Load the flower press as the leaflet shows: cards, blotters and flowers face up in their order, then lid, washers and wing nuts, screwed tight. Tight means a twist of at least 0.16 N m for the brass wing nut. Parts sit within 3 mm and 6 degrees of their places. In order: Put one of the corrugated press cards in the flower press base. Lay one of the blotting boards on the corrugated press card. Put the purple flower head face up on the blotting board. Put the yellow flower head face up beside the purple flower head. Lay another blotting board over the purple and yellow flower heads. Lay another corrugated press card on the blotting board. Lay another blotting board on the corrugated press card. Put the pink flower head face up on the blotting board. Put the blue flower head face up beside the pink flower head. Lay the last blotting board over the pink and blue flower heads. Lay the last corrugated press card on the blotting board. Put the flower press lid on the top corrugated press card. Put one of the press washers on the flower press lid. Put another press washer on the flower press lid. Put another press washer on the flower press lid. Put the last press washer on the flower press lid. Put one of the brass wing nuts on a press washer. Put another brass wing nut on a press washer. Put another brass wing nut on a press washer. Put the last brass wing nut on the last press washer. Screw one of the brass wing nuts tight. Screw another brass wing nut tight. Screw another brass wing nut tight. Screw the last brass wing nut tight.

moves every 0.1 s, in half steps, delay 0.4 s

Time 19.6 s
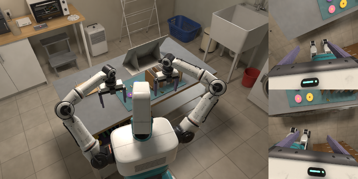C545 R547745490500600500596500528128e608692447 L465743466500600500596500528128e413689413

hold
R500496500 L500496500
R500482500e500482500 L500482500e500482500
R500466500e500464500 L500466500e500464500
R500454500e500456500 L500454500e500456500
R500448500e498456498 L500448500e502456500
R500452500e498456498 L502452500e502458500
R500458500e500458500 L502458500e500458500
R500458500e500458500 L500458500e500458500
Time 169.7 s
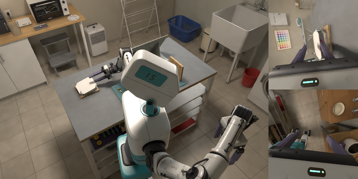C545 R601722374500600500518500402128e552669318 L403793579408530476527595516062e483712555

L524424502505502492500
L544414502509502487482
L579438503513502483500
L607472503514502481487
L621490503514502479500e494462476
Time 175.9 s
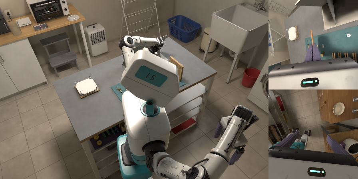C545 R601722373500600500518500402128e552669318 L500765586438578500571556542003e486685545

L371516491488500521500
L371516493488500521500
L373518493488498521500
L373520493488498519500
L373522493488500519500
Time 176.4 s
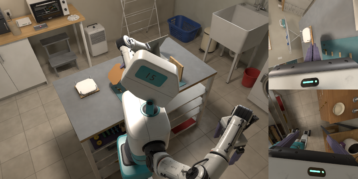C545 R601722373500600500518500402128e552669318 L464769583422561489555576533003e482683542

L373522493488500519500
L375522493488498519500
L381524494488498519500
L393526495489500517500
L432532498495502510500e498552520
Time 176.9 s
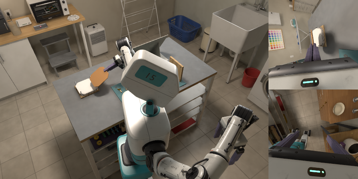C545 R601722374500600500518500402128e552669318 L430774581412544481540589524003e481687545

L472536498498502504500
L494524501
hold
hold
hold
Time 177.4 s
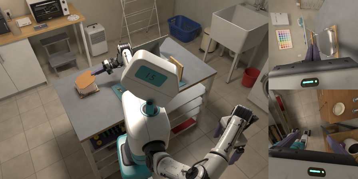C545 R601722374500600500518500402128e552669318 L404782579408530476527595517003e481701551

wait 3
L494512497
L488522495
L488526495
L492526497
L496526496498500500500
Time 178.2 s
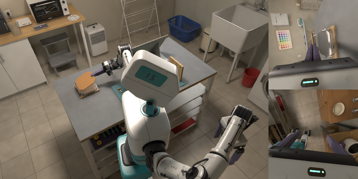C545 R601722374500600500518500402128e552669318 L404784579408530476527595516003e481703552

L498522498498500500540
L496514496500500500540
L496506496502500500540
L498502500502500500540
L502500502500500498533
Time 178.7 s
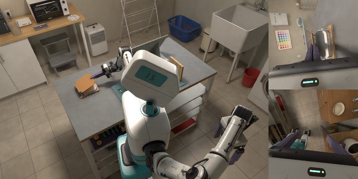C545 R601722373500600500518500402128e552669318 L402790578408530476526595516003e482709554

L502500500
L500500500500500500500
hold
hold
hold
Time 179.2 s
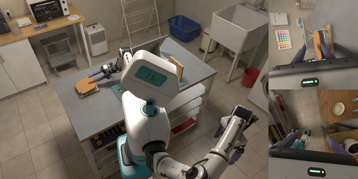C545 R601722374500600500518500402128e552669318 L401792578408530476526595516070e482711555

L513500507
L525500514
L530498517
L528492518
L519464512502500498500
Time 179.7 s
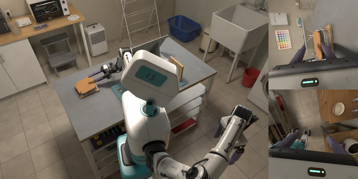C545 R601722374500600500518500402128e552669318 L402792578408530476526595516069e482711555

L513434507504502496497
L524412504505502492500e481410466
L547408504507502487487e478406456
L581436507511502485500
L611468510513502483491
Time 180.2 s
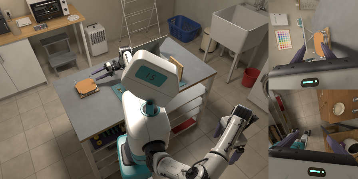C545 R601722374500600500518500402128e552669318 L408787582408531476528595517069e482708554

L625484511514500481500
L629490511514500479492
L629492511512502479500
L629492511512502481500
L629492511512500479500e504500502
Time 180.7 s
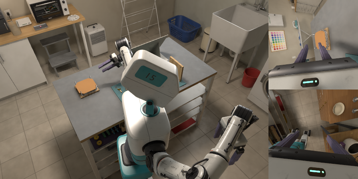C545 R601722373500600500518500402128e552669318 L429770584413545483541588525047e479687544

L631492510512500479500e505506506
L631494510512500479500
L631494510512500479500
L631492510512500477500
L631492510512500477500
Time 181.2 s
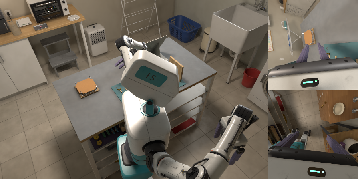C545 R601722374500600500518500402128e552669318 L464767588423563491557575534039e481682542

L631492510510500477500e542514518
L634492512510500477500e557502513
L634492512512500477500e561502511
L633492510512500477500e559506509
L633492510510500477500e563508506
